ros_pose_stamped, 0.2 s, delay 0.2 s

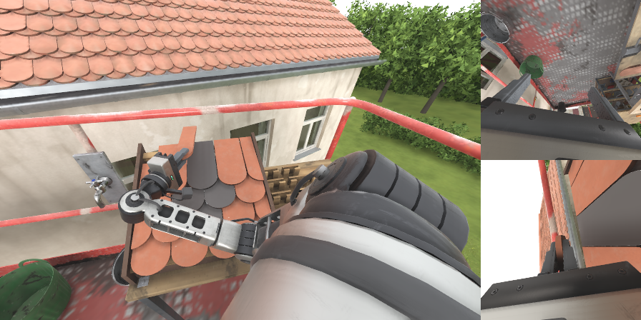R 491 -303 292, 35 -94 3, 0 -3 -100, 10. L 365 425 402, 29 25 -93, -36 92 14, 110. Base. Head -53 37. Camera 92 -70 591, 48 -64 -61, -80 -60 0
right_pose: {position: {x: 0.4910, y: -0.3031, z: 0.2921}, orientation: {x: -0.129, y: 0.684, z: -0.707, w: 0.124}}
right_gripper: {position: 0.0098}
left_pose: {position: {x: 0.3654, y: 0.4249, z: 0.4017}, orientation: {x: -0.167, y: 0.967, z: 0.099, w: 0.166}}
left_gripper: {position: 0.1100}
base: {forward: 0.0000, left: 0.0000, turn_left: 0.000}
head: {pan: -0.929, tilt: 0.651}

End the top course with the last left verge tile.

right_pose: {position: {x: 0.5460, y: -0.2231, z: 0.2756}, orientation: {x: -0.136, y: 0.681, z: -0.704, w: 0.148}}
right_gripper: {position: 0.0000}
left_pose: {position: {x: 0.3652, y: 0.4250, z: 0.4017}, orientation: {x: -0.167, y: 0.967, z: 0.099, w: 0.166}}
base: {forward: 0.0001, left: 0.0000, turn_left: 0.000}
head: {pan: -0.926, tilt: 0.651}
